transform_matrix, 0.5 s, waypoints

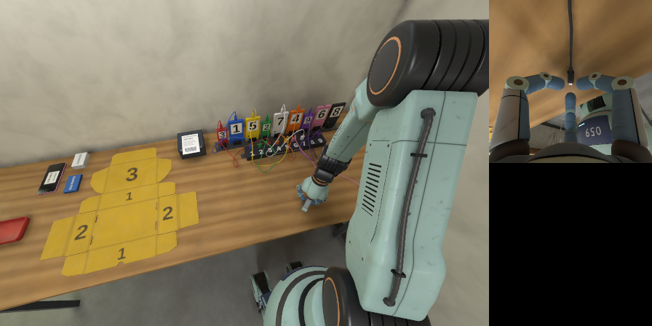R 275 -119 804, -13 12 -98, -96 -26 10, 21, tips 0 -19 132, 16 9 132, -16 9 133. Base. Camera 43 193 1509, 56 -14 -82, -24 -97 0
matrix: 0.245 -0.961 -0.132 0.275 -0.957 -0.261 0.125 -0.119 -0.154 0.096 -0.983 0.804; gripper: 0.021; thumb: 0.000 -0.019 0.132; index: 0.016 0.009 0.132; middle: -0.016 0.009 0.133
base: 0.000 0.000 0.000

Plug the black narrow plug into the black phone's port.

matrix: 0.240 -0.963 -0.121 0.275 -0.959 -0.255 0.128 -0.119 -0.154 0.085 -0.984 0.778; gripper: 0.014; thumb: 0.000 -0.017 0.131; index: 0.013 0.008 0.130; middle: -0.013 0.007 0.131
